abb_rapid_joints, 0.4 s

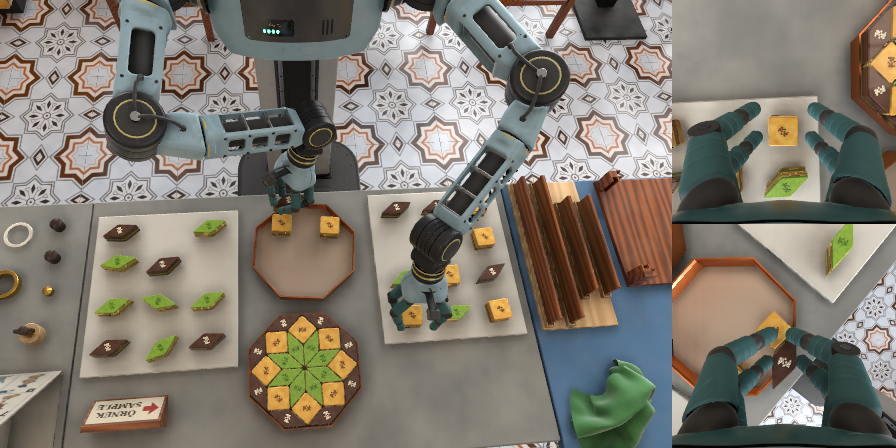R joints 79 12 -108 114 -118 98 67, 340 -43 846, 24 -30 -92, -77 -64 0, 7, tips 19 -14 129, 19 9 127, -19 21 131, -19 -20 131. L joints 86 39 -112 83 -110 50 -37, 604 213 836, 39 -2 -92, -5 -100 0, 48, tips 19 32 131, 19 -32 131, -19 -33 131, -19 33 131. Torso joints 703. Base. Camera 823 -18 1808, -40 8 -91, 7 100 6
T_ROB_R: MoveAbsJ [78.6,12.3,-107.7,114.0,-118.0,97.6,66.6], vmax, fine, tool0;
T_ROB_R: g_MoveTo 7.1;
T_ROB_R: Set_thumb [18.6,-13.8,128.8];
T_ROB_R: Set_index [18.6,9.4,127.1];
T_ROB_R: Set_middle [-18.6,20.8,130.6];
T_ROB_R: Set_ring [-18.6,-20.1,130.7];
T_ROB_L: MoveAbsJ [86.0,39.4,-111.6,83.2,-110.4,49.8,-37.3], vmax, fine, tool0;
T_ROB_L: g_MoveTo 48.0;
T_ROB_L: Set_thumb [18.6,32.1,130.8];
T_ROB_L: Set_index [18.6,-32.1,130.9];
T_ROB_L: Set_middle [-18.6,-32.8,130.9];
T_ROB_L: Set_ring [-18.6,32.8,130.8];
Set_torso [703.3];
Set_base [0.0,0.0,0.0];

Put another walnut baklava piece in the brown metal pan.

T_ROB_R: MoveAbsJ [77.5,11.5,-108.2,112.5,-118.4,97.3,67.9], vmax, fine, tool0;
T_ROB_R: g_MoveTo 6.4;
T_ROB_R: Set_thumb [18.6,-13.6,128.7];
T_ROB_R: Set_index [18.6,8.8,126.8];
T_ROB_R: Set_middle [-18.6,9.4,126.8];
T_ROB_R: Set_ring [-18.6,-8.6,126.8];
T_ROB_L: MoveAbsJ [85.9,38.6,-113.1,82.0,-110.1,48.3,-37.2], vmax, fine, tool0;
T_ROB_L: g_MoveTo 50.0;
T_ROB_L: Set_thumb [18.6,33.1,130.8];
T_ROB_L: Set_index [18.6,-33.1,130.9];
T_ROB_L: Set_middle [-18.6,-33.4,131.0];
T_ROB_L: Set_ring [-18.6,33.4,130.9];
Set_torso [704.3];
Set_base [0.1,-0.1,0.0];
